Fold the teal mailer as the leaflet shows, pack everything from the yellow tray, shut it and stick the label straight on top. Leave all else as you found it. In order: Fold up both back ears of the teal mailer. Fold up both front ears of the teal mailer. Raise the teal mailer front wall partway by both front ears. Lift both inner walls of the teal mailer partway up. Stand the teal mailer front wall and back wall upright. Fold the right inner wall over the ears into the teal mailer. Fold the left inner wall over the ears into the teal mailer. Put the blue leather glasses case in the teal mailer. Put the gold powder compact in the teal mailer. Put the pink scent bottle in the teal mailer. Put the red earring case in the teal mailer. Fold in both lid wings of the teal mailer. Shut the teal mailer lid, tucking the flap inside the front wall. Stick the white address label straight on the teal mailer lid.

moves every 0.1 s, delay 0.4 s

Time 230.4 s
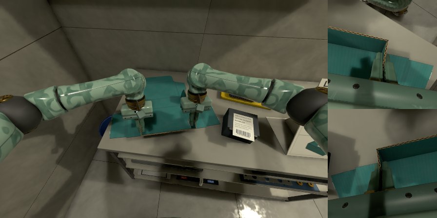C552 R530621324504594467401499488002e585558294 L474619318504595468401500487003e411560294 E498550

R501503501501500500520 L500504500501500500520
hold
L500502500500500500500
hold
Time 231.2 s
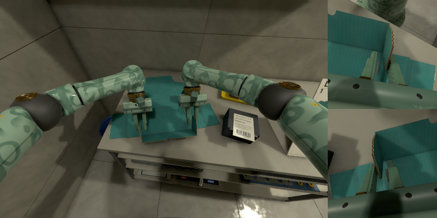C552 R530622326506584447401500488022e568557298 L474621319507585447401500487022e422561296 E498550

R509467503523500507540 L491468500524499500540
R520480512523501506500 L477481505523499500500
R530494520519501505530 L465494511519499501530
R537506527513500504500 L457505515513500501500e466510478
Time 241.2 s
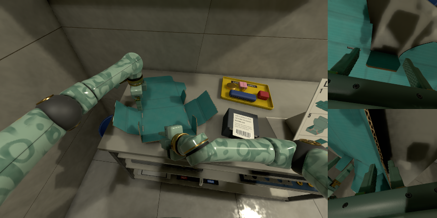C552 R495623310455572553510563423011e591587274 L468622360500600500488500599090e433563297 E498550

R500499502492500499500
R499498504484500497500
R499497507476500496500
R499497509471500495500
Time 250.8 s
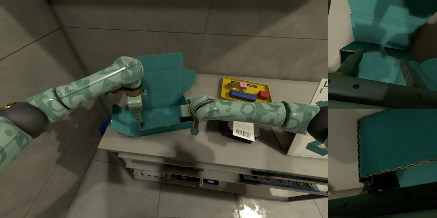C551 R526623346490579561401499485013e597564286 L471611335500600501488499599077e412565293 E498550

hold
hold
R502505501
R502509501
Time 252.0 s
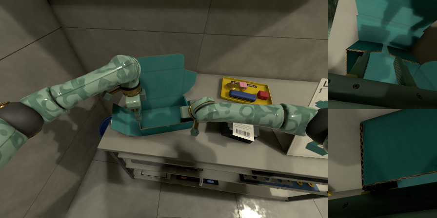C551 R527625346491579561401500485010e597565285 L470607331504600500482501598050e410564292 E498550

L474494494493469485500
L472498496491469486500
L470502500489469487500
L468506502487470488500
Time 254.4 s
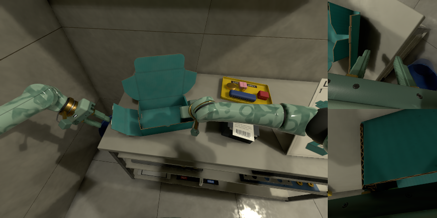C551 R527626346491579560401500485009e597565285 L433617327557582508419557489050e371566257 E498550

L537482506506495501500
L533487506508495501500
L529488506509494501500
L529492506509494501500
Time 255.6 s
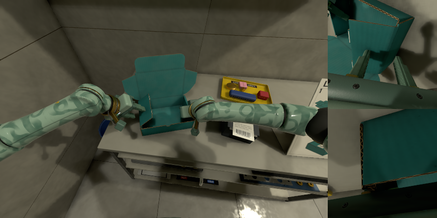C551 R527626346491579560401500485010e597565285 L473608333547577542419557487049e385574271 E498550

L495522508507497527500
L494520505506498521488
L494514503504499512500
L495510501501500504492
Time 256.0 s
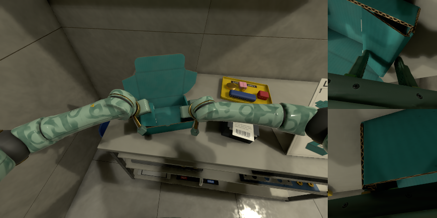C551 R527626346491579560401500486009e596565285 L475615338517583553405529485053e399577281 E498550

L494505499
L493502499499500500490
L493498499499500500488
L493496500500500500490
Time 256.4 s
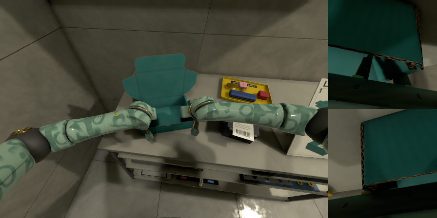C551 R527626346491579560401500486009e596565285 L473622340490578561401500484030e410580284 E498550

L496496500500500501491
hold
L499499501499500501495
hold
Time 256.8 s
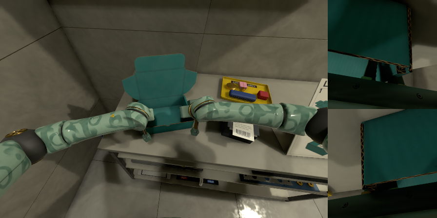C551 R527626346491579560401500485009e596565285 L471623340491579561401501484017e408580283 E498550

hold
hold
L500500500500500499500
hold
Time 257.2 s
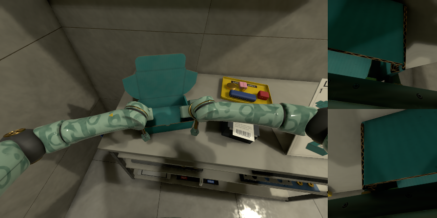C551 R527626346491579560401499486009e597565285 L470622340490579561401500484010e407580283 E498550

hold
hold
L500504500
L500509500
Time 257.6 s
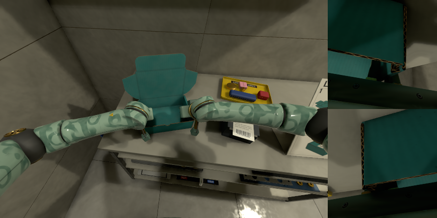C551 R527626346491579560401499486009e597565285 L470622340490579561401499484009e407579283 E498550

L500512500
L500515499499500500504
L499517499499499502500
L497513500499499505505
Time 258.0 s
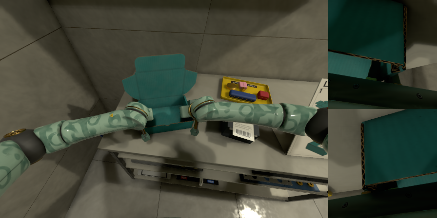C551 R527626346491579560401500486009e597565285 L470623340490579561401500484009e407580283 E498550

L497514500500500507500
L497514501501500507500
hold
hold
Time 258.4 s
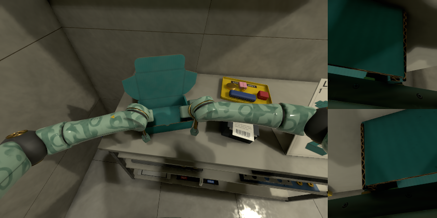C551 R527626346491579560401500486009e596566286 L470625340489579560401498484018e408581283 E498550

hold
R499507504501499500500 L500507502504499497500
R498509506501498500504 L502502502505499493500e492499497
R499511507501498498500 L502501502
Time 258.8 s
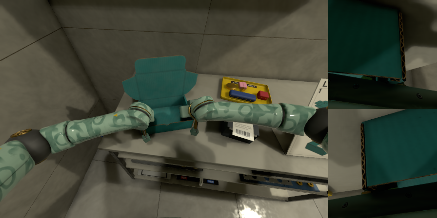C551 R527626346491579560401500486009e596566286 L469625340485580558401493485018e410581284 E498550

R501512506502499495505 L501501502
R503513505503500494500 L500502502502500500500
R503514505503500495500 L500503501
R502514505502501496500
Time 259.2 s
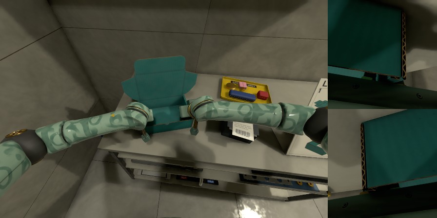C551 R526626347490579560401500484013e596565286 L470625340490580559401500484018e408580283 E498550

hold
R501513505
hold
hold
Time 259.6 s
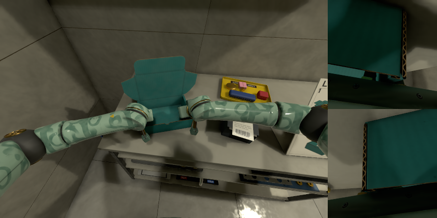C551 R527626347496580560402507483018e594565287 L470625340491579560401500484018e407580283 E498550

R498503508502500505512e502499499 L500500503501499500512
R495492509501499508500 L500494503
R498476502498500505500 L501478498498499500500
R502459489495500501500 L502461488494499499500
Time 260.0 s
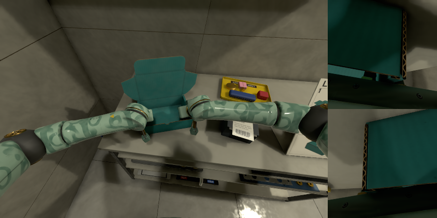C551 R527626347496580560402508483018e594565288 L470625340491579560401500484018e407580283 E498550

R504450483493500499500 L503452482491500499500e499478512
R506450483491498498505 L500450481491502499500
R510457487491486496500 L487456481492511499500
R515465491491474494500 L473464480493522500500
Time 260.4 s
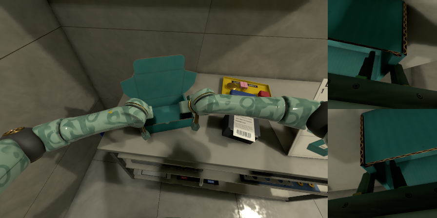C552 R526619347490582557402500483030e596562287 L470618339490581558401500483030e407579283 E498550

R519472493491468494500 L463472478494528500500
R523478493491466495500 L459477477496529500500
R524482493491466497500 L457480476498528501500e450493456
R523483492493466498500 L457480476501526501500
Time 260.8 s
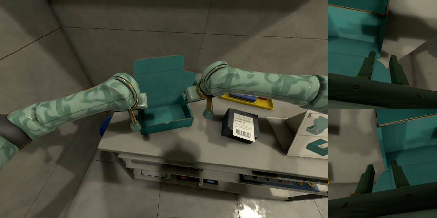C552 R528602342488587547403500475035e601549287 L469601332495587550401500490030e403569287 E498550

R523484493496466499500 L457479475502523502500
R523484494498465501500 L459480476502519502500
R522486495500465502500 L475487484501511501500
R523487496502465502500
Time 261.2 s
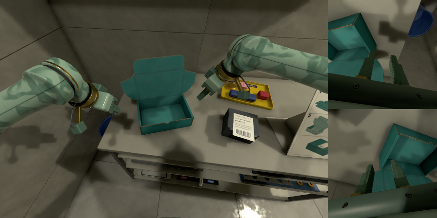C552 R539591338474594523431499428035e609543281 L449589322516589542406500535030e381564273 E498550

R526486497503466502500
R526483494503468501500
R517478479502480499500 L499500499
R507475463501493498500
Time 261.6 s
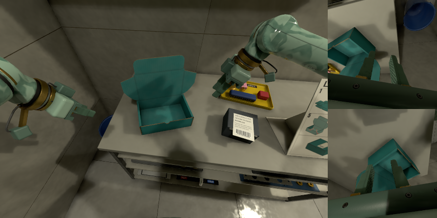C551 R548584336465593505476496403035e613542278 L436582314524588541417497555030e366556254 E498550

R504475452
R504479452500500501500
R503488469
hold
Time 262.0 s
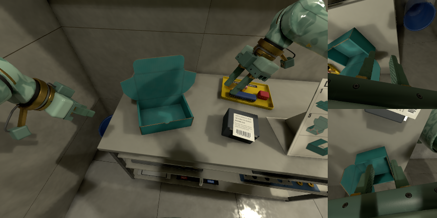C552 R556577331463593495512500401035e615541274 L436582314524588540417497555030e366556254 E498550

R499500498
R499501499499500500500
R500500499
hold
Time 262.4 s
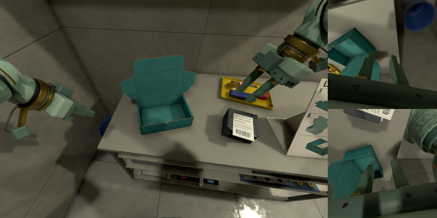C551 R558568314463593496514501401035e623537264 L436582314523588540416497555030e366556254 E498550

L500500499
hold
hold
hold
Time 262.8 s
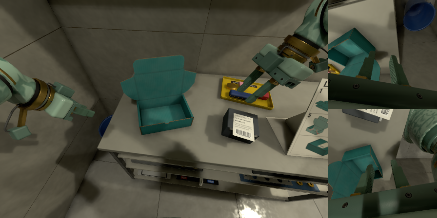C552 R558569314463593495514500401035e623537264 L436582314523588540416497555030e366556254 E498550

B501498497
B503491489
L500499499 B506481477
B509470464
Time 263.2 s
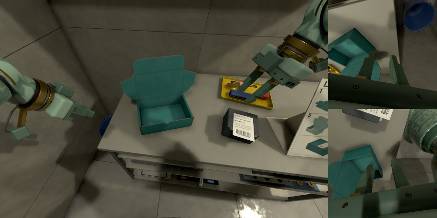C552 R558569314463593495514500401035e623537264 L436582314523588540416497555030e366556254 E498550

B512460452
B514453443
B515447436
B516441430
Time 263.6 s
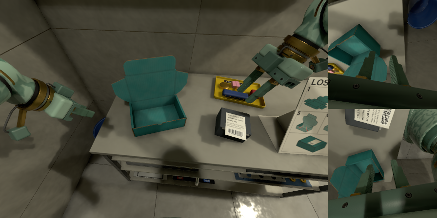C552 R558569314463593495514500401035e622537265 L436582314524588540416497555030e364556251 E498550

L501499499 B517437425
B517436423
B516436424
B516437425
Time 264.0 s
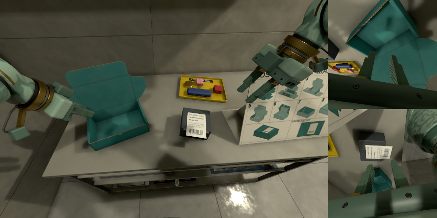C552 R558569314463593495514500401035e619537266 L436582314524588540416498555030e361556248 E498550

B516442430
B515448436
B513455445
B511463455
